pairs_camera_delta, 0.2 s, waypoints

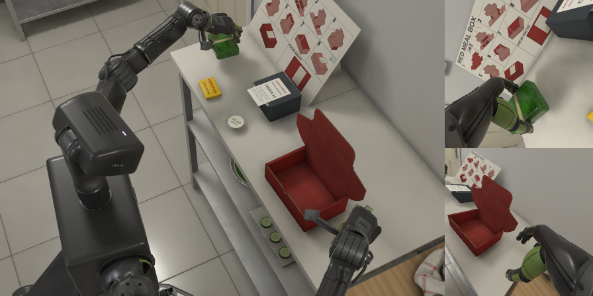R 292 192 1353, -7 35 93, 65 -70 31, 70, tips 15 5 124, 24 89 126, 6 89 125, -10 41 66, -21 39 60. L 4 -357 1921, -1 31 95, -96 27 -10, 78, tips 16 0 126, 23 -96 127, 7 -90 125, -9 -40 59, -21 -39 53. Base. Camera 2244, -2 -60 -80

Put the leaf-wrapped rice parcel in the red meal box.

R: position x=+0 y=+0 z=+0 rotation rx=+0.1 ry=+0.0 rz=+0.0 grip=-1 thumb thumb_x=+0 thumb_y=+0 thumb_z=+0 index index_x=+0 index_y=+0 index_z=+0 middle middle_x=+0 middle_y=+0 middle_z=+0 ring ring_x=+0 ring_y=+0 ring_z=+0 little little_x=+0 little_y=+0 little_z=+0 | L: position x=-4 y=+6 z=-49 rotation rx=+0.0 ry=+1.1 rz=+1.1 grip=-15 thumb thumb_x=-1 thumb_y=-12 thumb_z=+1 index index_x=+0 index_y=+3 index_z=+1 middle middle_x=+0 middle_y=+11 middle_z=-1 ring ring_x=+0 ring_y=-1 ring_z=-1 little little_x=+0 little_y=-1 little_z=-1 | base forward=+0 left=+0 turn_left=+0.0
